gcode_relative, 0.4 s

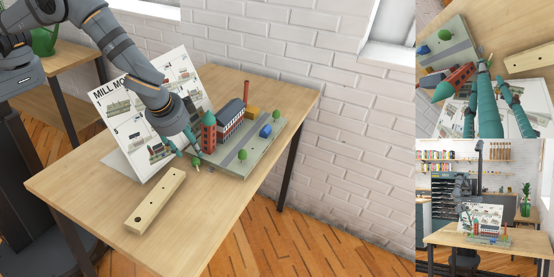R 652 264 87, 7 42 -91, 37 -85 -36, 61. Base. Camera 1066 -281 650, -43 66 -61, 84 54 0

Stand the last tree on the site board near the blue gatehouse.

G91 G1 X-5.8 Y3.9 Z-11.4 A-0.1 B0.3 C0.0 S61.5
